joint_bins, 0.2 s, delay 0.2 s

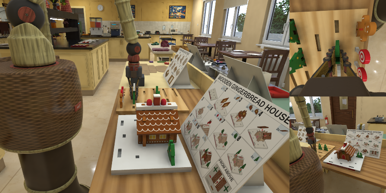R joints -40 27 42 95 1 16 119, 399 306 56, 0 0 -100, -99 -17 1, 11. Torso joints 350. Base. Camera 594 -718 445, -12 93 -35, 99 13 1

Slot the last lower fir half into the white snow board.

130 114 124 137 128 137 126 0 128 128 128 128
